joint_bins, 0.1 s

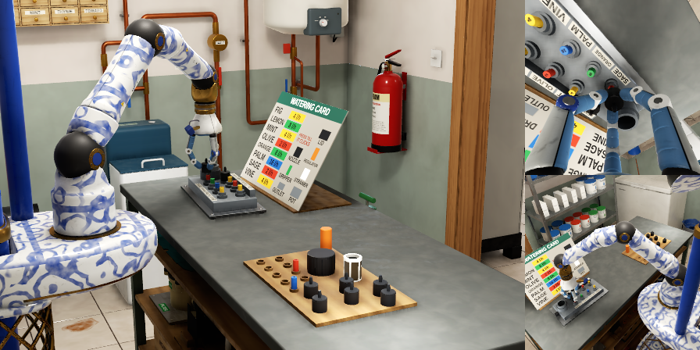R joints -33 39 9 81 -6 61 -57, 476 340 102, 0 0 -100, -19 98 0, 23, tips 0 -16 146, 18 10 146, -18 11 146. Torso joints 540. Base. Camera -233 -1672 620, 39 89 -25, 91 -41 -2

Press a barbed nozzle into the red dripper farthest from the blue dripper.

129 128 128 129 128 127 127 14 128 128 128 127 129 128 128 128 128 128 128 128 128
